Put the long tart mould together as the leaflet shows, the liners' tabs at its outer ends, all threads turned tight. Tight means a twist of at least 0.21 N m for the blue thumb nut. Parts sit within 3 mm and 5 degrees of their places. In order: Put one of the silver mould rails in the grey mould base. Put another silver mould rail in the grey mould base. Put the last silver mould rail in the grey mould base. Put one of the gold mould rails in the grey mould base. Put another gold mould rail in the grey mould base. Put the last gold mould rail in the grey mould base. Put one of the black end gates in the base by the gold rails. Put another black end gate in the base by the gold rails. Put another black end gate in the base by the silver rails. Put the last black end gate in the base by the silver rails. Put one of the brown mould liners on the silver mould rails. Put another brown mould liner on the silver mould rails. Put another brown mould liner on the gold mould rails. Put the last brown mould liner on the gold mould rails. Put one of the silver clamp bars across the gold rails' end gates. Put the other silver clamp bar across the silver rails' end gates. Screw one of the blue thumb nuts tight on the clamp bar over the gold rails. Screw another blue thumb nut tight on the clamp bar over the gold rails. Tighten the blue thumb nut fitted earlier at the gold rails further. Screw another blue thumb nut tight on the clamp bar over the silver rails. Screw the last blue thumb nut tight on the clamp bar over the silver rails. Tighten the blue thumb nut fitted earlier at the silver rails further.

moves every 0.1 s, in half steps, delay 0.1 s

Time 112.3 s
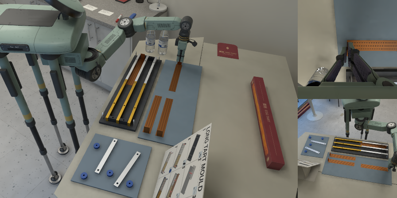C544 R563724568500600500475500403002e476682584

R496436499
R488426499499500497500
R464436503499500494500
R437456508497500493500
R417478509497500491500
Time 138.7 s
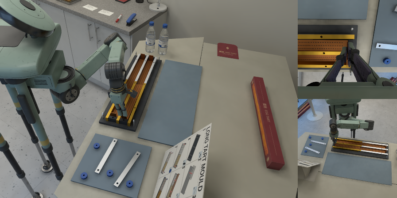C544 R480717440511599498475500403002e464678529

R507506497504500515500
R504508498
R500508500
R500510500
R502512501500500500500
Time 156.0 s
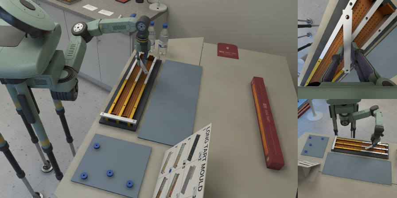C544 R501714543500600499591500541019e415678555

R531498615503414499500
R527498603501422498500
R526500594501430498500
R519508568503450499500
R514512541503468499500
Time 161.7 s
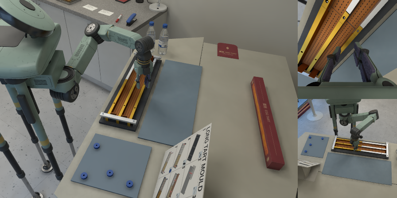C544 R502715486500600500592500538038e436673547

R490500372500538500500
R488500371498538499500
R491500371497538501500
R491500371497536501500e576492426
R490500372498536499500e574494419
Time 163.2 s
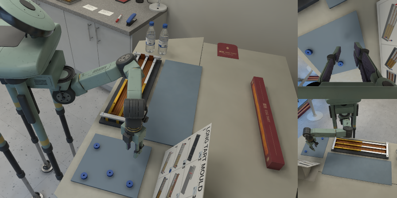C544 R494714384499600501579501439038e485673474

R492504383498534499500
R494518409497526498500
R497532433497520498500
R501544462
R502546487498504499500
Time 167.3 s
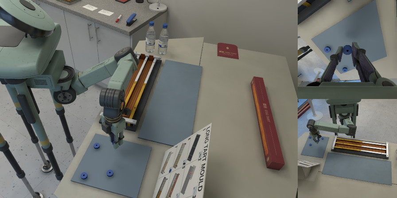C544 R474712398501600499575499434025e482670483

R446500620503484502500e469506610
R447500618502484504500e463512608
R446500616501484503500e458518609
R451502605502488501500e458522595
R458504590503490502500e447510585
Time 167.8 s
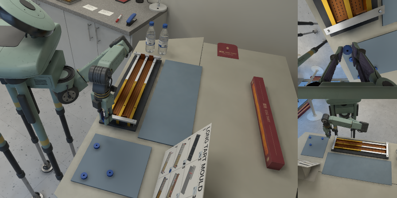C544 R459711428501600499583498445025e473672513

R470510566503492502500e441492569
R479512541502492501500e457494546
R490510522501494503500e477500523
Re494504508
hold
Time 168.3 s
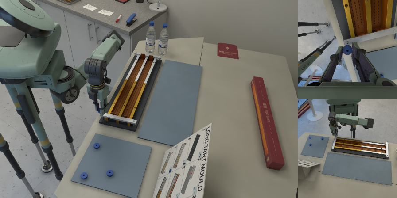C544 R453714441500600500587500450025e462673529

hold
hold
R502502501
R504506505
R504508508
R504506508
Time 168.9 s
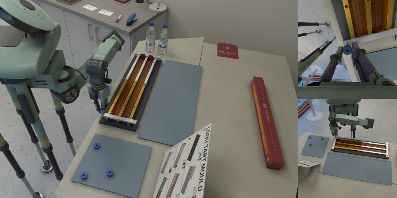C544 R454714442500600500587500450025e462674529

R504506508
R503506507501500498500
R502508504
R502510501
R500512500
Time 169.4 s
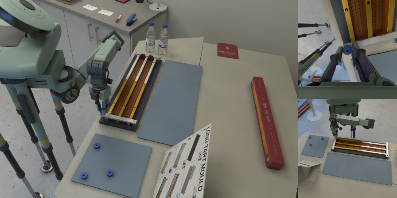C544 R455716443500600500587500450025e461675531

R500512500
R500510500
R500510500
hold
hold
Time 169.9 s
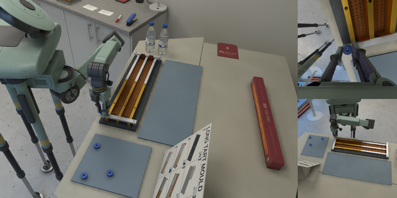C544 R455719443501600500587500451025e461676531

R500500500
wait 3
R500502500499544502505
R500504500499588502500e530536491
R500504500502606501500e535538487
R500504500500608500500e521526490
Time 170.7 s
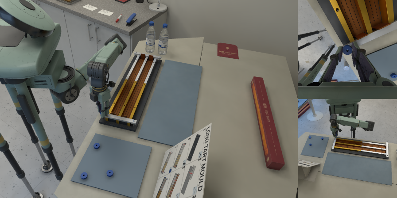C544 R455719444500600500568500426026e465680531

R500504500500608500500e506510499
R500504500500608500500e496498502
R500504500500608500500e501502498
R500504500500608500500e504506498
R500504500500610500500e500502500
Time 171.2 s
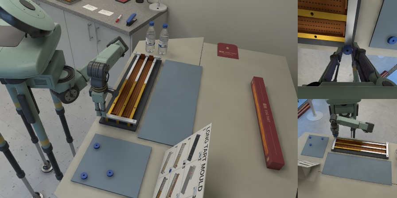C544 R455719444500600500475500403026e467683530

R500504500500608500500e497498501
R500504500502608501500e497494501
R498504499502608501500e504502498
R498502499500608500500e504504498
R498502499500610500500e500500500
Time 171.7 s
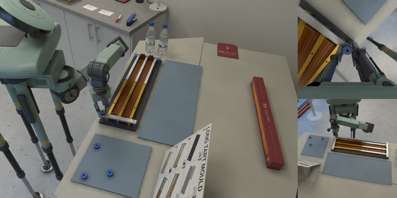C544 R455719444500600500405500468026e467683529

R498502499500608500500e496496502
R498502499499608502500e495496504
R498502499499608502500e504504498
R498502499500608500500e507506497
R498502499500608500500e501502498
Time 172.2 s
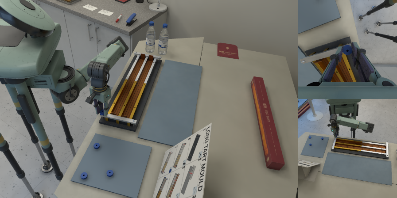C544 R455719444500600500422500562026e467683529

R498502499500608500500e497496501
R498502499500608500500e503502499
R498502499500610500500e504504498
R500502500500608500500e500502500
R500502500500608500500e497498501
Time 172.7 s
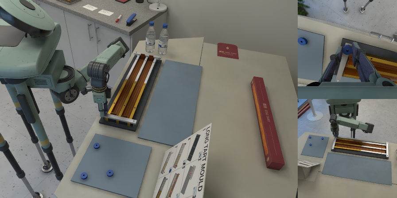C544 R455719443500600500510500600026e468684529

R500502500500608500500e496496502
R500502500500606500500e503504499
R500502500500608500500e518522491
R500502500500598500510
R500502500500546500507
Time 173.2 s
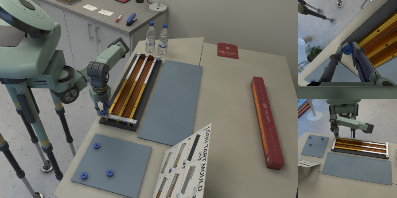C544 R455719443500600500589500545026e469685528

R500502500500490500500e492492504
R499500502502438501500e460450524
R499500502500404500500
R500500500500388500500e431424528
R500500500500388500500e444442518
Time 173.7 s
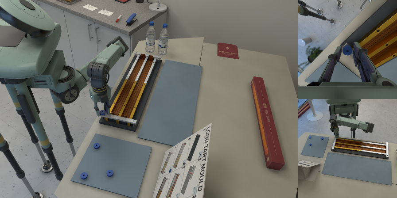C544 R455720444500600500579500561033e465681530

R503500499500386500500e472472510
R500500500498388499500e495496504
R500500500498386499500e501502503
R500500500500386500500e502502501
R500500500500390500500e502504501
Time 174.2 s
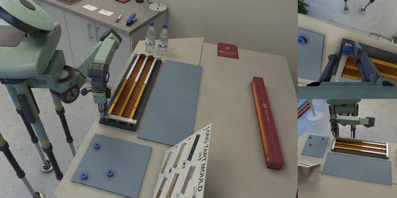C544 R455720444500600500486500599033e458673533

R500500500500390500500e502504501
R500500500500386500500e500502500
R500500500500386500500e500500500
R500500500500388500500e502502501
R500500500500388500500e502502501
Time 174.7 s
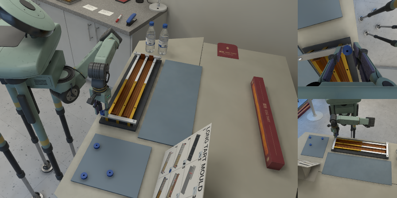C544 R455720444500600500407500537033e458673533

R500500500500388500500e500502500
R500500500500386500500e500502500
R500500500500390500500e502502501
R500500500500390500500e501500498
R500500500500386500500e501500498
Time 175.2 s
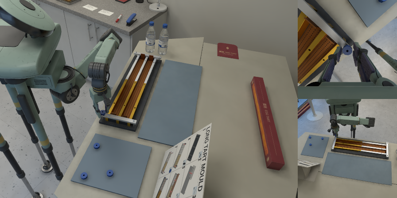C544 R455720444500600500420500439033e458674533

R500500500500386500500e501502498
R500500500500386500500e501502498
R500500500500386500500e501502498
R500500500500388500500e501500498
R500500500500388500500e491490499
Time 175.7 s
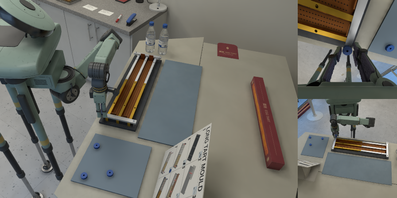C544 R455720444500600500513500401033e458674533

R500500500500386500500e479478503
R500500500502396501500e463462504
R500500500500432500500
hold
hold
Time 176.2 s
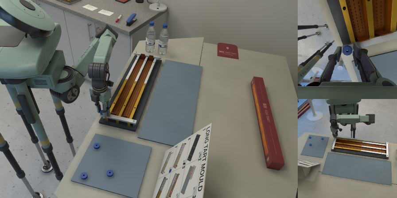C544 R455720443500600500586500450033e452668533

hold
R500500500500516500489
R500500500500536500500
R500500500500568500500e550548490
R500500500500596500500
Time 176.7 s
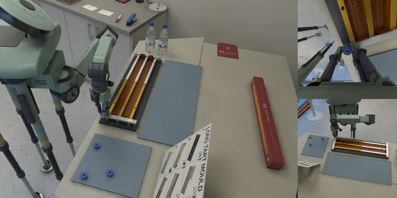C544 R455720444500600500580500440027e454670533

R500500500500610500500
R500500500500614500495e549554480
R500500500500614500500e521524490
R500500500500614500500e504504498
R500500500500614500500e497498501
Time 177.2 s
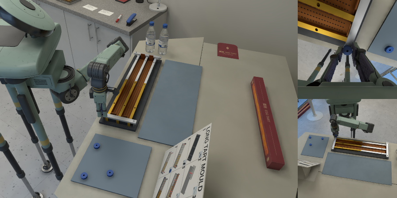C544 R455720444500600500496500400026e467684530

R500500500500612500500e497496501
R500500500500614500500e497496501
R500500500500614500500e498498499
R500500500500612500500e505506496
R500500500500614500500e507508497
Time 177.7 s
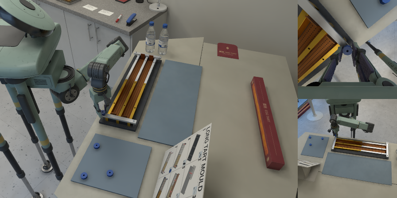C544 R455720444500600500411500453026e467683530

R500500500500614500500e504504498
R500500500500614500500e498498499
R500500500500612500500e497496501
R500500500500614500500e497496501
R500500500500614500500e497496501
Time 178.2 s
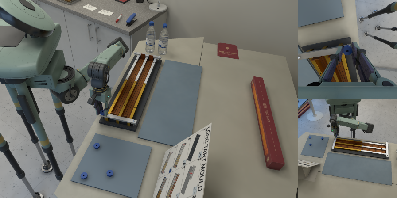C544 R455720444500600500415500553026e467684529

R500500500500612500500e497496501
R500498500500612500500e499498502
R500498500500614500500e499498502
R500498500500614500500e499498502
R500498500500612500500e499498502
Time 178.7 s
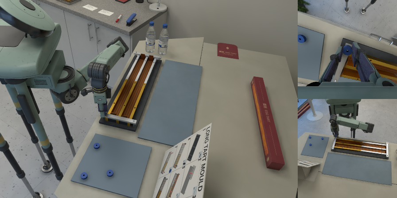C544 R455720443500600500504500600026e467683529

R500498500500614500500e507508497
R500498500500614500500e508508496
R500498500500614500500e511512495
R500498500500604500510e525530488
R502498501500552500507
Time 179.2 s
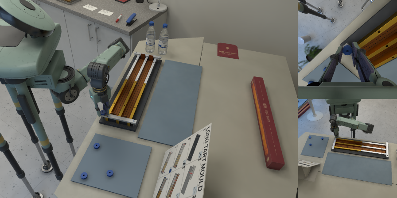C544 R455720443500600500588500547026e469685529

R502498501500492500500
R499500502500436500500e462456520
R498500499500402500500
R500500500500390500500e430422525
R500500500500388500500e450448517
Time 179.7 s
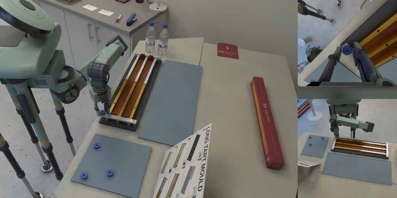C544 R455720444500600500578500562033e464680531

R500500500500386500500e478480507
R500500500499390502500e498502503
R500500500500388500500e503504502
R500500500500388500500e502502501
R500500500500388500500e502502501
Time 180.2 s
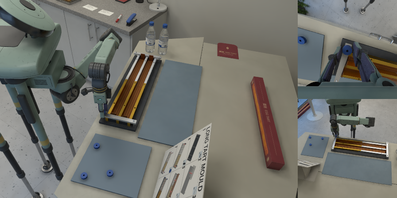C544 R455720444500600500486500599033e458673532

R500500500500388500500e502504501
R500500500500388500500e502504501
R500500500500388500500e500502500
R500500500501386498500e500500500
R500500500501388498500e503502499
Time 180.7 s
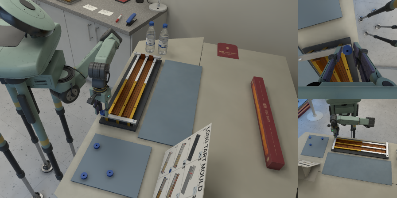C544 R455720444499600500408500538033e458674533

R500500500500386500500e502502501
R500500500500388500500e502502501
R500500500500388500500e500500500
R500500500500388500500e492492502
R500500500500386500500e492492502
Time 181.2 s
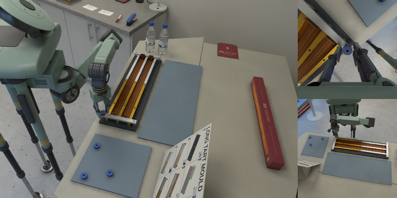C544 R455720444500600500420500440033e458674533

R500500500500388500500e497498501
R500500500500388500500e500500500
R500500500500388500500e501500498
R500500500500388500500e503502499
R500500500500386500500e503502499
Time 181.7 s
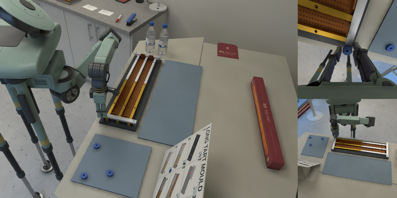C544 R455720444500600500512500401033e457673533

R500500500500388500500e484484502
R500500500500394500500e482482502
R500500500500432500500e493492500
hold
hold
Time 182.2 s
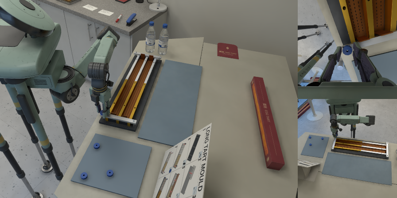C544 R455720443500600500586500449033e455670533

R500500500500500500500
hold
R500500500500502500489
R500500500500516500500
R500500500500536500500
R500500500500568500500e547548488
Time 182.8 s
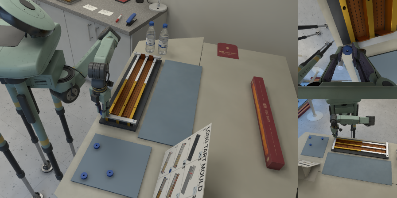C544 R455720444500600500583500444026e456671533

R500500500500596500500
R500500500500610500495e555562479
R501500498500612500500e527530489
R501500498500614500500e507508497
R500500500500612500500e499498502
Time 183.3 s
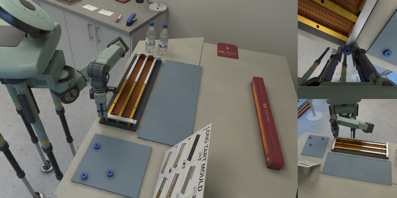C544 R455720444500600500506500400026e467684529

R500500500500614500500e498498503
R500500500500614500500e496496502
R500498500500612500500e497498501
R500498500500612500500e497496501
R500498500500614500500e497496501
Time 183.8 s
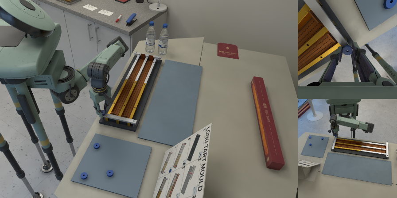C544 R455720444500600500416500445026e467683530

R500498500500610500500e507508497
R500498500500614500500e508510496
R500498500500612500500e504504498
R500498500500612500500e500498500
R500498500500612500500e497496501
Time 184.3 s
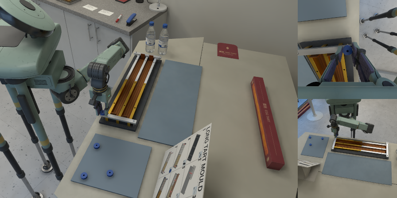C544 R455720443500600500410500545026e468684529

R500498500502612501500e500496500
R500498500502612501500e500496500
R499498502500614500500e497496501
R499498502500612500500e496496502
R500498500500614500500e497496501
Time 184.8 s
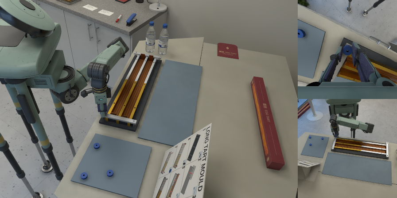C544 R455720443500600500493500600026e467684529

R500498500500614500500e497496501
R502498501500614500500e504506498
R502498501500612500500e508510496
R502498501500612500500e504504498
R502498501500604500510e514516490
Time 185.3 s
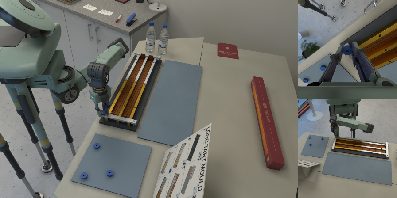C544 R455720443500600500583500556026e468685529

R502498501500550500507
R502498501500492500500
R498498499500436500500
R498500499500402500500e440430525
R500500500500390500500
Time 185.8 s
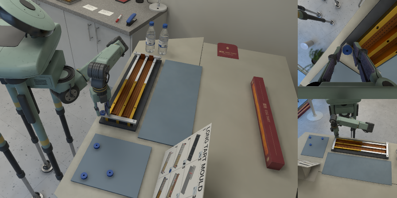C544 R455720443500600500585500553033e467683530

R499500502500386500500e459458511
R499500502500388500500e491492503
R502500501500386500500e502504501
R500500500500388500500e502502501
R498500499500388500500e503502499
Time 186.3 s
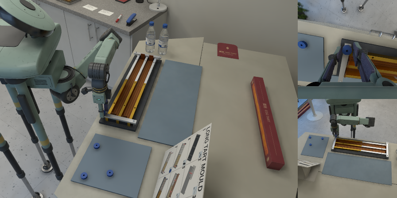C544 R455720444500600501497499600033e458673533

R501500498500386500500e503502499
R501500498500388500500e502502501
R500500500500390500500e502504501
R499500502500388500500e502504501
R500500500500388500500e502502501
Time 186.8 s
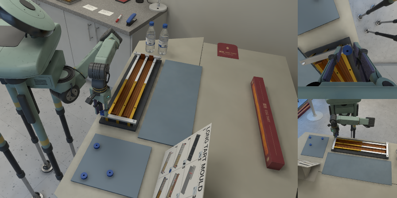C544 R455720443500600500412499548033e458673532

R500500500500386500500e500500500
R500500500501386498500e502502501
R500500500501388498500e502502501
R500500500500386500500e494496501
R500500500500386500500e491490503
